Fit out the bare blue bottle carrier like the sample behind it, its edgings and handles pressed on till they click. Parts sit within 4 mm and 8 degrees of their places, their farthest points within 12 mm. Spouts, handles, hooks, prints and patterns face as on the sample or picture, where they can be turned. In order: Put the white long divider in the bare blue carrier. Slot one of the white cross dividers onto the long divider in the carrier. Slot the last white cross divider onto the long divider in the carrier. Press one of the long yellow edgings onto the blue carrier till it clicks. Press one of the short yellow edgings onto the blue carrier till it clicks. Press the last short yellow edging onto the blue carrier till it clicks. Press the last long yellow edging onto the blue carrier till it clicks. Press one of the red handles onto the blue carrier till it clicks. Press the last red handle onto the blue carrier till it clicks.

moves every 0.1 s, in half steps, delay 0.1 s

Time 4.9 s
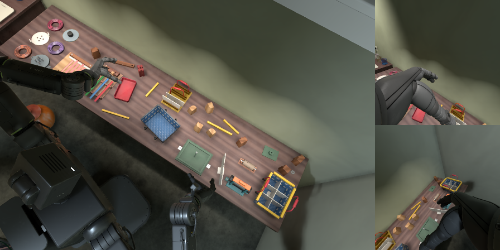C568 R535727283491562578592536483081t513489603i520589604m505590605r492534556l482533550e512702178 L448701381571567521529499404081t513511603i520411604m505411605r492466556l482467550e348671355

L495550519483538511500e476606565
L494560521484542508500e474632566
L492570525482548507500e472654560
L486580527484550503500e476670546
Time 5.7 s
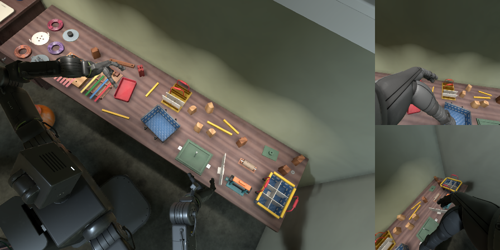C568 R534727283490562578592536483081t513489603i520589604m505590605r492534556l482533550e512702178 L445726388565571472477483404081t513511603i520411604m505411605r492466556l482467550e340724369

L460626518499538483500
L458630509503532482500e500674416
L457632502506526482500e505656402
L458630493507520481500e510640393
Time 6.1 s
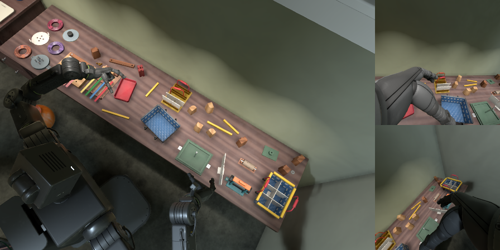C568 R534727283491562578592536483081t513489603i520589604m505590605r492534556l482533550e512702178 L439747391564564457455486412081t513511603i520411604m505411605r492466556l482467550e340754356

L460622486509516482500e513616390
L463610481508510485500e515594396
L468594477508506488500e517572405
L474578478508504491500e514554420
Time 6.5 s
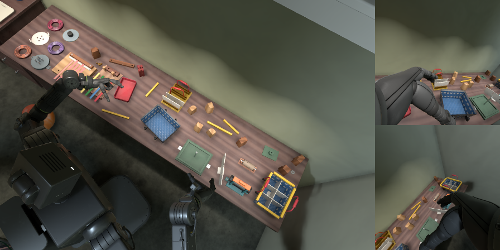C568 R534727283491562578592536483081t513489603i520589604m505590605r492534556l482533550e512702178 L432767389567559454446495416081t513511603i520411604m505411605r492466556l482467550e342772338

L480558483505502493500e513536440
L487538487505502496500e509522461
hold
L496506495
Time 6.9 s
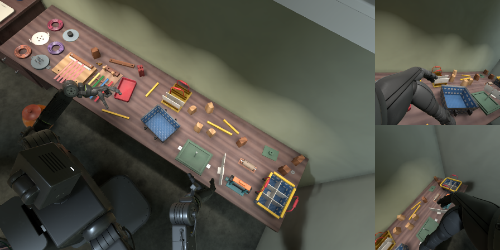C568 R534727283491562578592536483081t513489603i520589604m505590605r492534556l482533550e512702178 L429777386568557455445500417081t513511603i520411604m505411605r492466556l482467550e344777330

L496500498500500500500
hold
L499498498
hold
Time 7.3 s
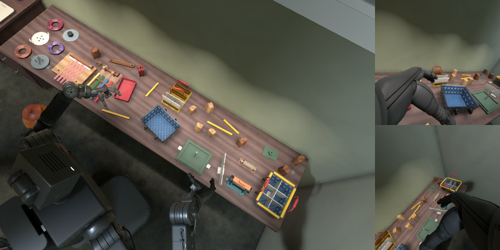C568 R534727283491562578592536483081t513489603i520589604m505590605r492534556l482533550e512702178 L429777386568557455445500417081t513511603i520411604m505411605r492466556l482467550e344777329

R499498498502498499500t500504501i500493501m500496500 L503500497501504502500t500496501i500507501m500504500
R500498497503490495500t500510501i500487501m500490500 L506498495505512503500t500490501i500513501m500510500
R501500494504482489500t500511501i500486501m500488500 L523498486509522505500t500489501i500514501m500512500
R501502489507472484500t500513500i500489500m500488500 L547498472515530506500t500487500i500511500m500512500
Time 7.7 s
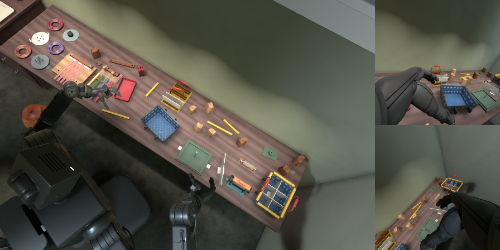C568 R534727283489561578594533488069t513498605i520577606m505581605r492534556l482533550e512707177 L430777385565560452440501420069t513502605i520423606m505419605r492466556l482467550e344777332

R503504482509466482500t500512500i500496500m500488500 L577500454518536509500t500488500i500511500m500512500
R507508474512462480500t500505500i500496500m500495500e486688512 L599502438518538509500t500488500i500511500m500512500
R509516464510462478500t500505500i500496500m500495500e464662504 L614504431518536509500t500487500i500511500m500512500
R510530453510464478500t500507500i500497500e442634496 L619508427516534507500t500490500i500505500m500507500
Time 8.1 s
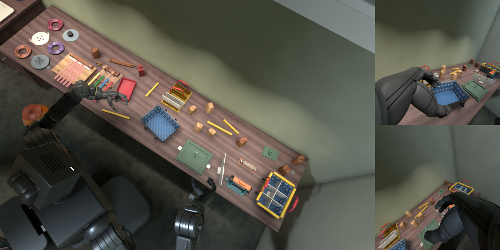C568 R535728279479558578597523510051t513507605i520571606m505571605r492534556l482533550e511736177 L445778376551567446424505435041t513488605i520436606m505434605r492466556l482467550e350776341

R511546444510464478500t500501500i500499500m500499500e424616487 L619510424516532507500t500497500i500504500m500505500
R510568437509464480500t500506500i500497500m500497500e408600477 L619512424515530506500t500497500m500504500
R510588437509468480500t500499500i500499500m500499500e399594482 L619516424514528507500t500495499i500505499m500504499
R511606444507472484500 L619518424512526505500t499500500i500501500m500501500
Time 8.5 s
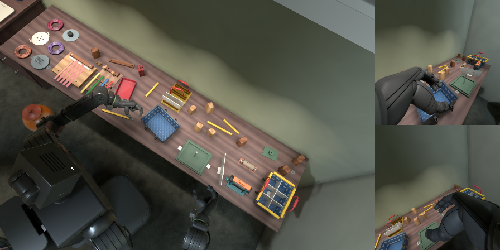C568 R537738269469557576595510531043t513512605i520568606m505569605r492534556l482533550e496755175 L465781363538574445414507450030t513482604i520440605m505440605r492466556l482467550e364778349

R508616454506478485500 L619522424512526505500t500499500e618522511
R506624466504482489500 L620528426514526504500i500498500
R502624475501488492500t500499500 L619532427514526504500
R500620484501490494500 L616538427512526505500
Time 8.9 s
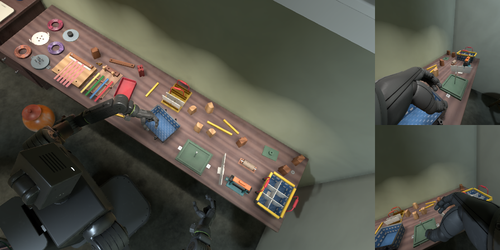C568 R539759263465557575591502541045t513511605i520568606m505569605r492534556l482533550e481767175 L485786351526579445407506465029t513481604i520440605m505439605r492466556l482467550e384781351

R499608490 L609540430512526505500
R498588494500494497500 L594540437512522505500
R497564497 L572534453511518504500
R496536498 L541522471
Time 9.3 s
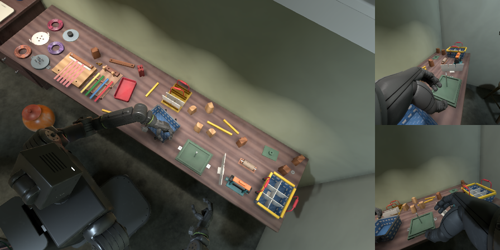C568 R539775261463557574589500545046t513510605i520568606m505569605r492534556l482533550e475772178 L501793340516584448402505479029t513481604i520440605m505439605r492466556l482467550e401781349

hold
hold
hold
hold
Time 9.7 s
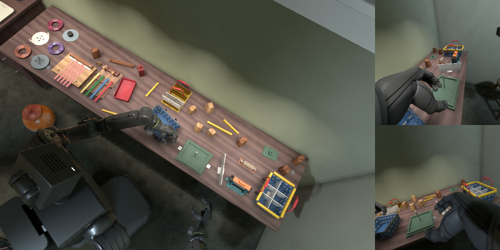C568 R539777261463557573589500545046t513510605i520568606m505569605r492534556l482533550e474772178 L504794339514585449402505481029t513481604i520440605m505439605r492466556l482467550e403781348

L498498501
hold
hold
R496496501 L496496501
hold
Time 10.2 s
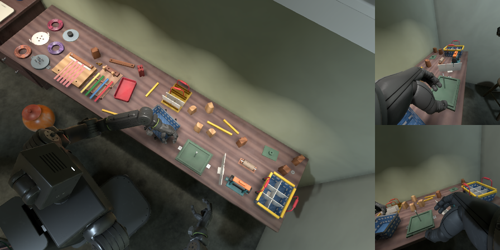C568 R539777261463557573589500545046t513510605i520568606m505569605r492534556l482533550e474772178 L504794339514585449402505480029t513481604i520440605m505439605r492466556l482467550e404781348

L496498501
hold
hold
B502499499
B508493497
